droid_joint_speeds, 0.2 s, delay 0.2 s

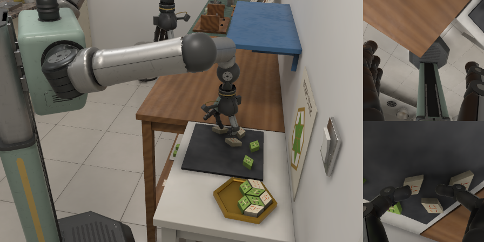R joints 108 33 -118 92 -71 12 52, 582 -217 57, 4 -2 -100, -11 99 -2, 33, tips 0 -26 129, 23 103 129, 0 24 131, -23 102 129. L joints 141 23 -117 108 -72 42 -100, 473 108 272, 0 0 -100, 0 -100 0, 126, tips 0 76 145, 23 -74 147, 0 -74 147, -23 -74 147. Torso joints 688. Base. Camera 34 -1141 741, 32 79 -52, 93 -37 2

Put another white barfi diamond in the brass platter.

[-0.16, -0.25, 0.09, -0.20, 0.01, -0.05, 0.29, 0.74, 0.000, 0.000, 0.000, 0.000, 0.000, 0.000, 0.000, 0.000, 0.000, 0.000, 0.000, 0.000, 0.00, 0.00, 0.00, 0.00, 0.00, 0.00, 0.01, 0.00, 0.000, 0.000, 0.000, 0.000, 0.000, 0.000, 0.000, 0.000, 0.000, 0.000, 0.000, 0.000, 0.000, 0.000, 0.000, 0.00]
